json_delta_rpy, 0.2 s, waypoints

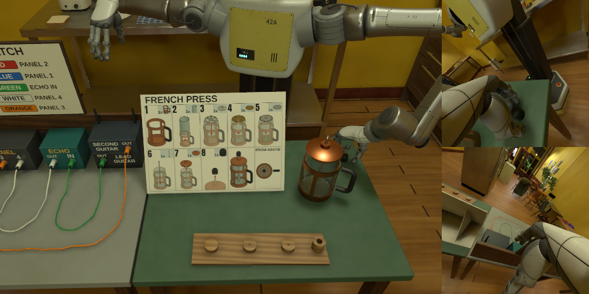R 382 -411 325, 0 0 -100, 100 0 0, 104, tips 9 -10 133, 25 112 135, 7 113 135, -11 113 131. L 337 358 22, 0 0 -100, 49 87 0, 44, tips 14 -20 134, 26 -81 135, 7 -81 135, -11 -43 71. Base. Camera 1242 217 803, -71 -23 -67, -30 95 -2

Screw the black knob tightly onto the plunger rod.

{"right": {"position": {"x": 0.2, "y": -0.1, "z": -0.1}, "rotation": {"roll": 0.1, "pitch": 0.0, "yaw": 0.0}}, "left": {"position": {"x": 0.2, "y": -0.1, "z": 0.3}, "grip": 0.35, "thumb": {"thumb_x": 1.0, "thumb_y": -6.0, "thumb_z": 0.0}, "index": {"index_x": 0.0, "index_y": 5.0, "index_z": 0.0}, "middle": {"middle_x": 0.0, "middle_y": 5.0, "middle_z": 0.0}, "ring": {"ring_x": 0.0, "ring_y": 0.0, "ring_z": 0.1}}}
